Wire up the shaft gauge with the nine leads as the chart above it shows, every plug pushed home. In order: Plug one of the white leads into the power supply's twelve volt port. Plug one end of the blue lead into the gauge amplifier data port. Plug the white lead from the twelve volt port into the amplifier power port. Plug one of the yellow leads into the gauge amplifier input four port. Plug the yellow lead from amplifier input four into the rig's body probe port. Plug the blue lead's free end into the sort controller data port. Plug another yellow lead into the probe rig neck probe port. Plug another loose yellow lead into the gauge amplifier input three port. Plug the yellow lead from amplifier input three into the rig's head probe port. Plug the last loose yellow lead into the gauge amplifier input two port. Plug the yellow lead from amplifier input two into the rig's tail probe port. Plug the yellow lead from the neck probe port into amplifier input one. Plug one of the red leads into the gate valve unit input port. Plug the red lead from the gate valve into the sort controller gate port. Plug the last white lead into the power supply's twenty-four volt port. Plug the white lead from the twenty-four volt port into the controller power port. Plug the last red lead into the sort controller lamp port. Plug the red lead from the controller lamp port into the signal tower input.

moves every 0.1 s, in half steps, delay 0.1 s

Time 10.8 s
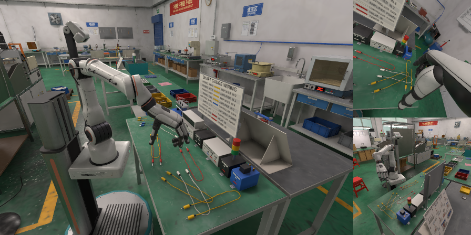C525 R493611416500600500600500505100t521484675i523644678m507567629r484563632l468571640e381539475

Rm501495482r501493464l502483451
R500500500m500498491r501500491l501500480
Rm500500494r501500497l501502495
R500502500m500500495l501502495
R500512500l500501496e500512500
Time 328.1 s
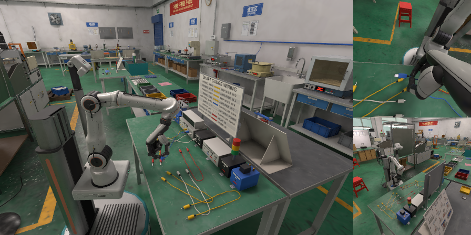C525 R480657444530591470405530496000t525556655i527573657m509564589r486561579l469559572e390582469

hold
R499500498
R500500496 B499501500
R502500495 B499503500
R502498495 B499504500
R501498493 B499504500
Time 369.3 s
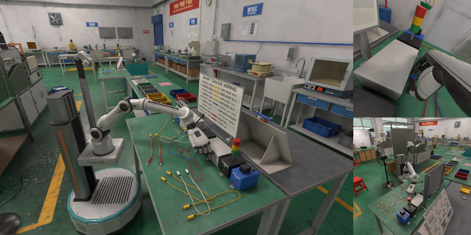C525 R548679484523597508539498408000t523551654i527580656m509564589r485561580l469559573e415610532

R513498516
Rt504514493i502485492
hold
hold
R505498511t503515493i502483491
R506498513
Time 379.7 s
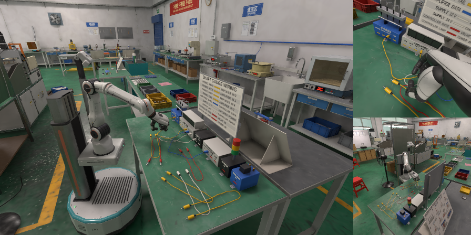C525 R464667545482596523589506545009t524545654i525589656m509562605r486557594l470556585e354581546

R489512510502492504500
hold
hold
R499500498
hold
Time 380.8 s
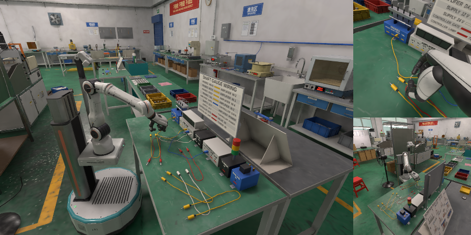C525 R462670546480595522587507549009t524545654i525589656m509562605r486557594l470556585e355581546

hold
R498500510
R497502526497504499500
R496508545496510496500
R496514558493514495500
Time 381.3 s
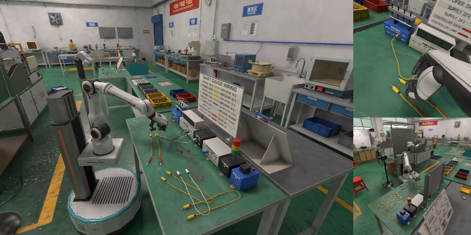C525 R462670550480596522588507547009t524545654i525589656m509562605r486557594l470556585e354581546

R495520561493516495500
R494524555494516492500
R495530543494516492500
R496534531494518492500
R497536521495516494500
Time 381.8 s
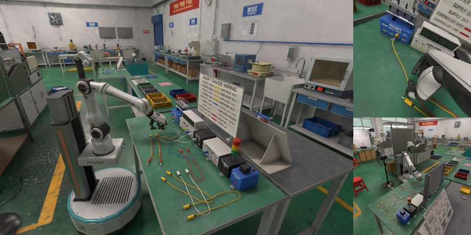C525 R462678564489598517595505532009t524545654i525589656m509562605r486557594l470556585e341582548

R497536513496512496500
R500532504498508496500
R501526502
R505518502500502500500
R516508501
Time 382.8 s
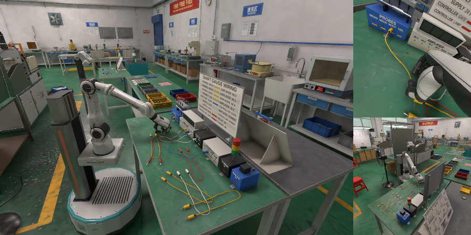C525 R472687567491598515597505525009t524545654i525589656m509562605r486557594l470556585e352581547

R522498500
R513488498503498496500
R504470496505492497500
R497454490508484498500
R495448485509476500500
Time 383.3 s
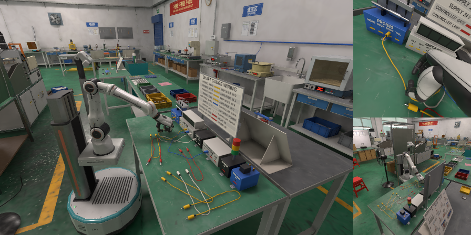C525 R475681566491598518595503531009t524545654i525589656m509562605r486557594l470556585e354581547

R485452470510472502500
R475456454510468502500
R466464441508470503500
R461476437507474505500
R464486442505478506500
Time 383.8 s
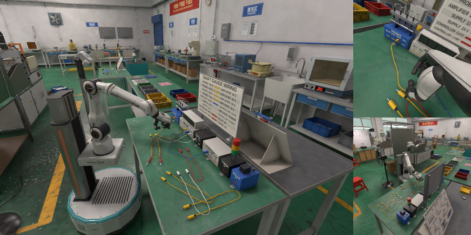C525 R469671556486597522585500553009t524545654i525589656m509562605r486557594l470556585e356582546

R470494453504482504500
R480498470
R490500485502496504500
hold
R498500501499498503500
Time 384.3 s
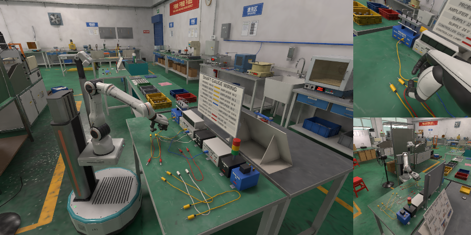C525 R463670547482596524579499562009t524545654i525589656m509562605r486557594l470556585e359582544

R498500501
hold
R495506503
R488518508503500496500
R481534516504498494500
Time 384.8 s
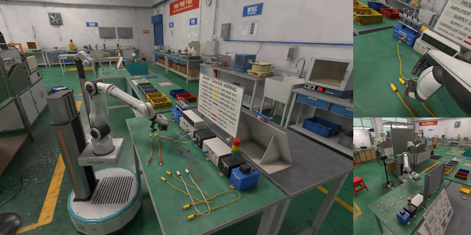C525 R462672548482595524578499562009t524545654i525589656m509562605r486557594l470556585e359582544

R477546521505498493500
R478550518505498493500
R485546510
R495534503502500499500
R498526501
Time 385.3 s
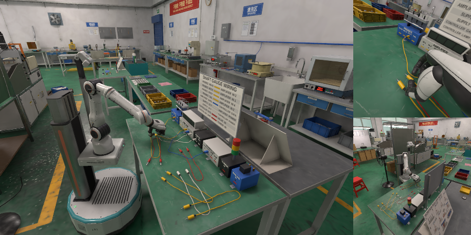C525 R458683552486595527577494563009t524545654i525589656m509562605r486557594l470556585e357582545

R500518500
R500512500
R498508501
hold
Rt500504500i500496500
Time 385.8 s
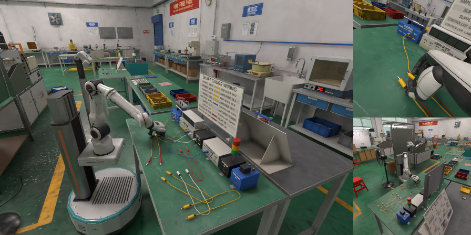C525 R459687552486595527577493563009t525545654i525589656m509562605r486557594l470556585e360582544

hold
Ri501496501
Rt500503501i501496501
Ri500496501
R497504499t499503500i500495500
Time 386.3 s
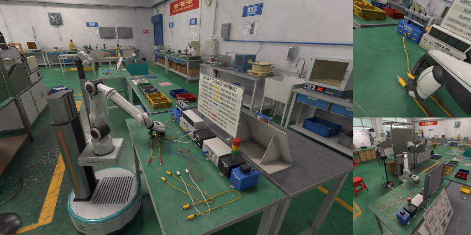C525 R459686552486595527577493563003t525549655i526584657m509562605r486557594l470556585e359582544

Rt499503500i499500500
Rt500502499i501497499
Rt500506497i501493497m500500497r500501497l500500497
Rt501510495i502488495m500500495r500500496l501500496
Rt501511495i502488494r500500496
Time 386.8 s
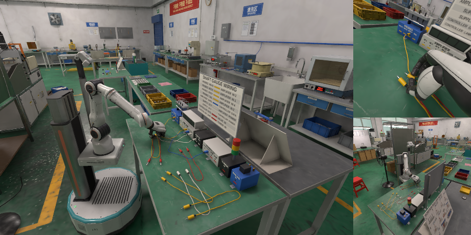C525 R459687552486595527577493563000t524552653i526580655m509562602r486557591l470556582e359582544

Ri502489495m500500495r500500496l501501496
Rm500500496r500500496
Rt502511495m500500496r500501496l501501497
Ri502489495m500500496r500501496l500501497
Rm500500496r500501496l500501497
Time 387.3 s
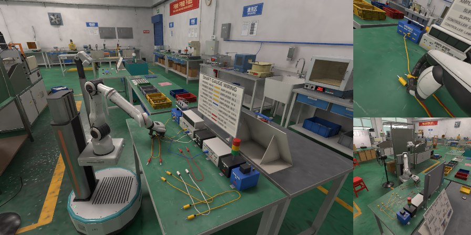C525 R459687552486595527577493563000t524553653i526580656m509562596r486558585l470557577e359582544

Rm500500496r499501496l500501497
R498490501499500503500m500500496r499501496l500501497
R497470504498500505500
R500442504500504509500t501510496i501490495m500501497r500502498l500501498
R505420502505512511500t501508497i501492496m500502498
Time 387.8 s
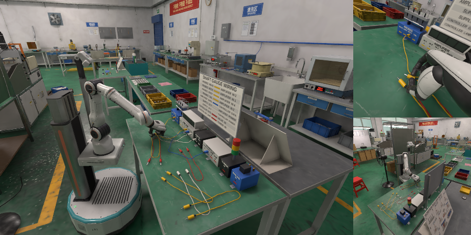C525 R458683553484595526578496563000t524553654i526580656m509562590r486559581l469559573e358582545

R510410488511520513500t502510496i502490495r500502499l500501499
R512412470514526511500t502511495i502489495r499502499
R509426455515528508500t502512495i502489494
R503442447513526507500
R500462451510520506500
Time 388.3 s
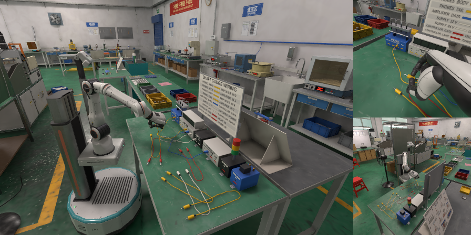C525 R461659545483590541591497542000t524553654i526580656m509564588r485561579l469560572e353581546

R498474461507516505500
R499486476504510504500
R499494489t502510495i502490495
R499500498t502511495i502489494
Rt501507497i501493497
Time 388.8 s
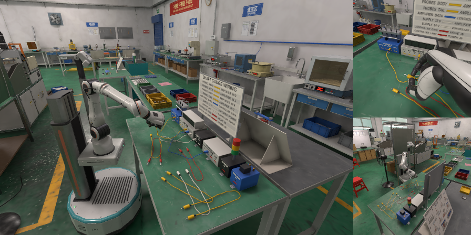C525 R461656540484587546594498534000t524553654i526580656m509564588r485561579l469560572e354581546

Rt501504498i501495498
R502494490502504499500
R508482471504512500500t501505498
R512468449510520502500
R516456434513528503500
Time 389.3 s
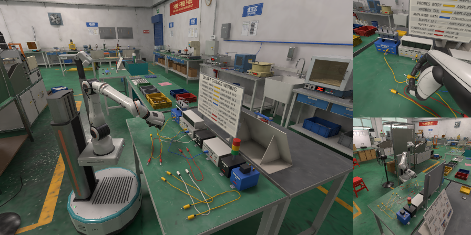C525 R462652534488585551596498526000t524552654i526580657m509564588r485561579l469560572e355581545

R517448427515532504500i501494497
R514442426517530503500t501507497i501493496
R514438430518530500500t501508496i501492495
R512434436518528500500t502510496i502491495
R511428441517526498500t502511495i502490494
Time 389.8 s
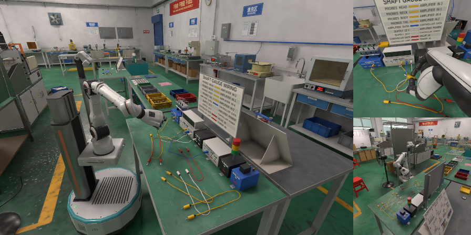C525 R467635515503576565600498498000t524552654i526579656m509564588r485561579l469560572e357582541

R509426446517524498500t502512495i502489494
R507420452517524498500
R505418457518522496500t502513494i502488494
R504416462518520496500
R502414468520518495500
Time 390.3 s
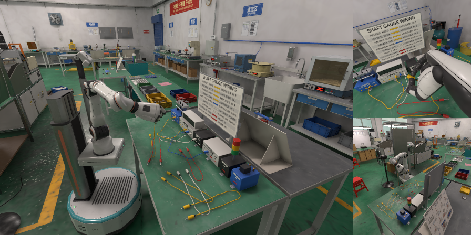C525 R470613502520564574597497476000t524553654i526580657m509564588r485561579l469560572e358582539

R502414477520516495500
R501410484520514495500
R500410500517510494500
R496410513517506494500
R492412524517502494500
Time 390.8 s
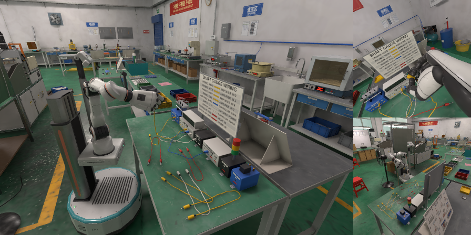C525 R471590499531551580594498465000t524553654i526580657m509564588r485561579l469560572e358582538

R488414529517500494500
R485414532515500495500
R484414530513502496500
R486414530513502494500
R488410526513502494500
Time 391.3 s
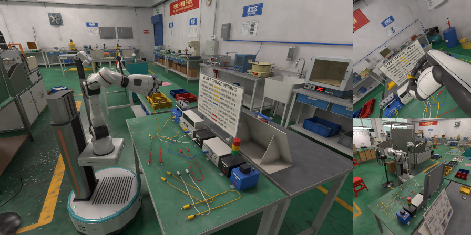C525 R468564508535537586593498463000t524553654i526580657m509564588r485561579l469560572e356582541

R490412525512502496500
R491412527511502495500
R490418530511502495500
R489432528507502496500
R490444525507502496500
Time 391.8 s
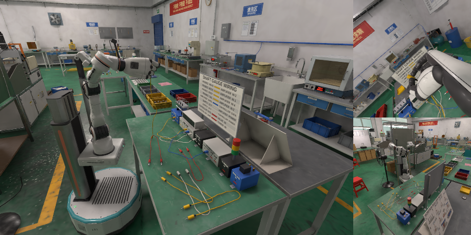C525 R466542515537528588592498462000t524553654i526580657m509564588r485561579l469560572e356582540

R492460520
R495476512503500496500
R497490504t502511495i502489494
Rt502510496i502490495
Rt501506498i501494497
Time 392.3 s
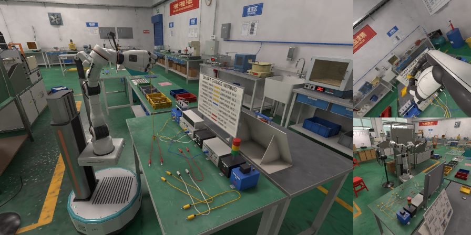C525 R465535518538526589592497461000t524553654i526580657m509564588r485561579l469560572e356582541

Rt501505498
hold
hold
hold
hold
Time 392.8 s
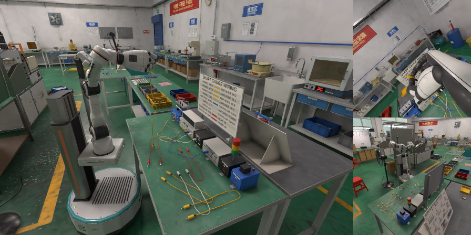C525 R465535518538525589592497461000t524552655i526580657m509564588r485561579l469560572e356582541

hold
hold
hold
hold
hold
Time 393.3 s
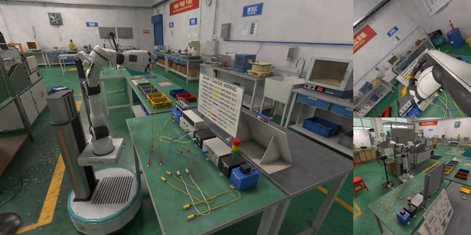C525 R465535518538525589592497461000t524552655i526580657m509564588r485561579l469560572e356582541

hold
hold
hold
hold
hold
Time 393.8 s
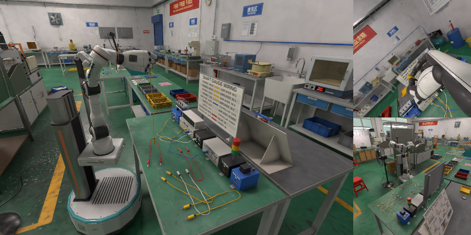C525 R465535518538525589592497461000t524552655i526580657m509564588r485561579l469560572e356582541

hold
hold
hold
hold
hold
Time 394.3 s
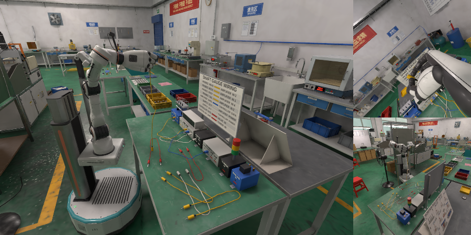C525 R465535518538525589592497461000t524552655i526580657m509564588r485561579l469560572e356582541

hold
hold
hold
hold
hold
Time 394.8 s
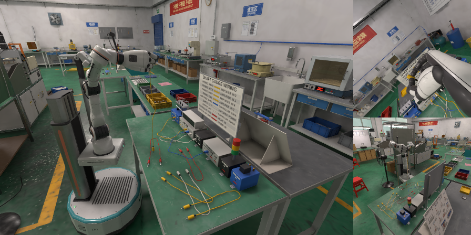C525 R465535518538525589592497461000t524552655i526580657m509564588r485561579l469560572e356582541

hold
hold
hold
hold
hold
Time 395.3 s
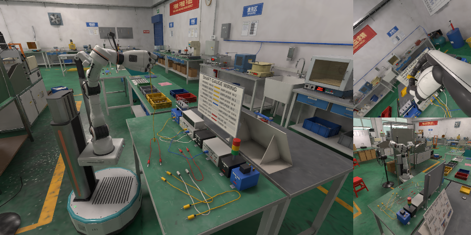C525 R465535518538525589592497461000t524552655i526580657m509564588r485561579l469560572e356582541

hold
hold
hold
hold
hold
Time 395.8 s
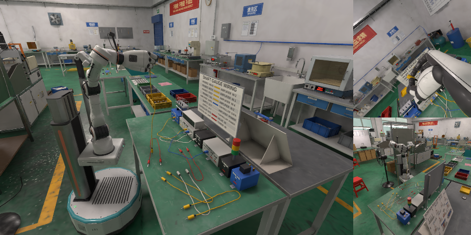C525 R465535518538525589592497461000t524552655i526580657m509564588r485561579l469560572e356582541

hold
hold
hold
hold
hold
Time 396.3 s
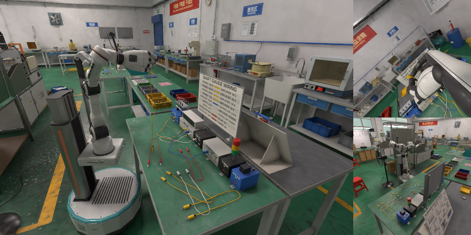C525 R465535518538525589592497461000t524552655i526580657m509564588r485561579l469560572e356582541

hold
hold
hold
hold
hold
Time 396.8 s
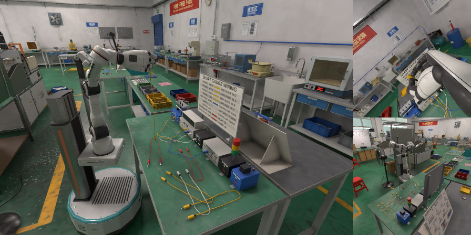C525 R465535518538525589592497461000t524552655i526580657m509564588r485561579l469560572e356582541

hold
hold
hold
hold
hold
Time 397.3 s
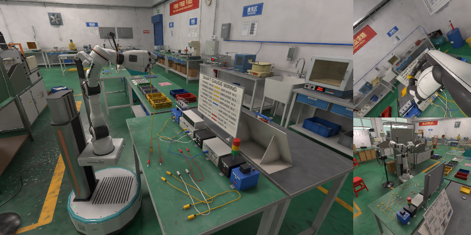C525 R465535518538525589592497461000t524552655i526580657m509564588r485561579l469560572e356582541

hold
hold
hold
hold
hold
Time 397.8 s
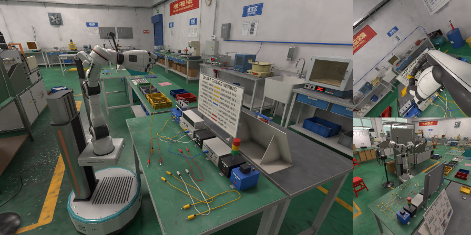C525 R465535518538525589592497461000t524552655i526580657m509564588r485561579l469560572e356582541

hold
hold
hold
hold
hold
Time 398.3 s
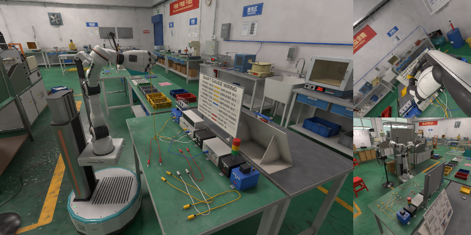C525 R465535518538525589592497461000t524552655i526580657m509564588r485561579l469560572e356582541

hold
hold
hold
hold
hold
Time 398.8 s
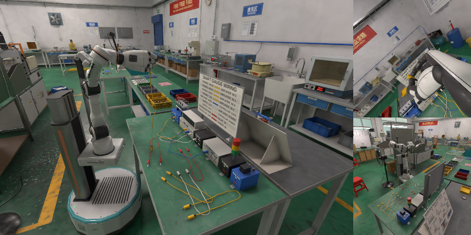C525 R465535518538525589592497461000t524552655i526580657m509564588r485561579l469560572e356582541

hold
hold
hold
hold
hold
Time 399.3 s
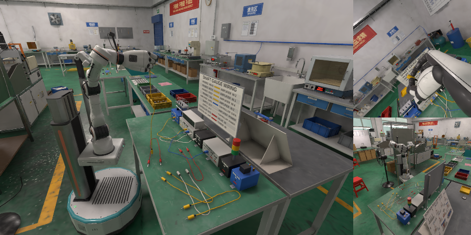C525 R465535518538525589592497461000t524552655i526580657m509564588r485561579l469560572e356582541

hold
hold
hold
hold
hold
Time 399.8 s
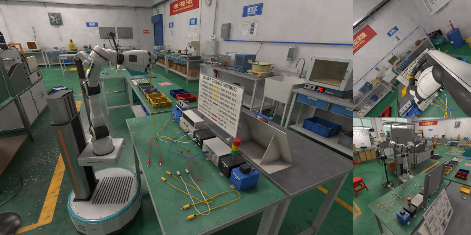C525 R465535518538525589592497461000t524552655i526580657m509564588r485561579l469560572e356582541

R485492519500498500500
R468486543499496503500
R448482566497492504500t502506497
R441484579498488505500t502508496i501493496
R438488585500484509500t502509496i502491496
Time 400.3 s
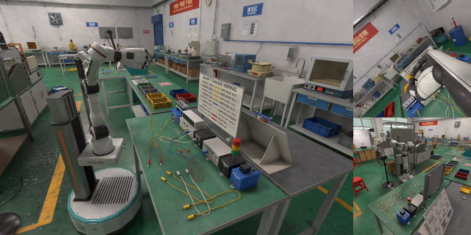C525 R457532528534526590594499465000t524552654i526580657m509564588r485561579l469560572e352581546

R438498585500482513500t502510496i502490495
R439508584502476517500t502511495i502489494
R441514583502470517500t502513494i502488493
R445516581498462514500
R446516583493458508500
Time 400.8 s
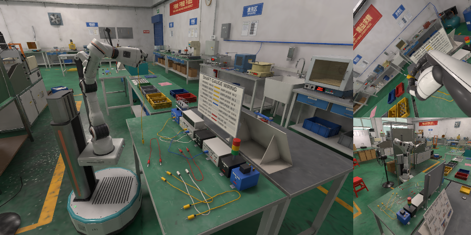C525 R437534555508526596599512488000t524552655i526579657m509564588r485561579l469560572e344582555

R450524583490454507500
R462536575488458508500
R494562546484474513500
R524584517481490516500
R541598497479498515500
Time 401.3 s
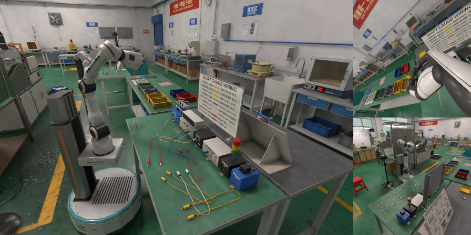C525 R430548571479535591597522514000t524552655i526579657m509564588r485561579l469560572e341582554

R543602492478500513500
R538600492479502511500
R535598494478502509500
R532600497472502507500
R535598498470504506500
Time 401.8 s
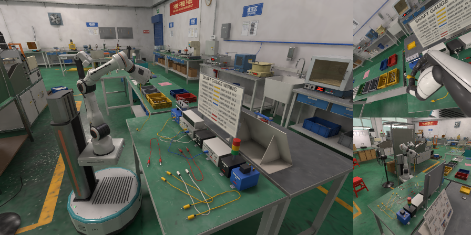C525 R440577569474550583593535508000t524552655i526579657m509564588r485561579l469560572e341582553

R541594497470510506500
R547588495470516508500
R551586499472524507500
R555586506475530508500
R547586521477532512500
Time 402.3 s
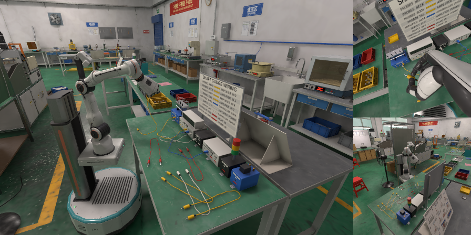C525 R453603569480567571589543484000t524552655i526579657m509564588r485561579l469560572e340582550

R536586536479532517500
R516590546479534521500
R502592548479538524500
R493592544472542521500
R491586536468544516500
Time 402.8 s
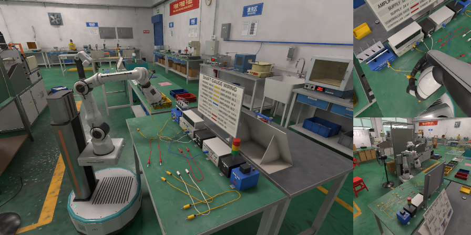C525 R458629580487578561567552448000t524552655i526579657m509564588r485561579l469560572e338582546

R496576531462546505500
R502564530461544493500
R508544538464538478500
R512532550468530467500
R505530573474510466500
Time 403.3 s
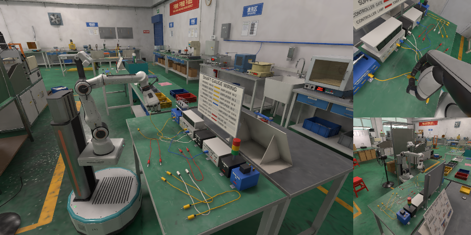C525 R460645587512593536545527415000t524553655i526579657m509564588r485561579l469560572e340582542

R498538590481488471500
R494550590486472485500
R495560583487466497500
R499560570491468500500
R504554556493472499500
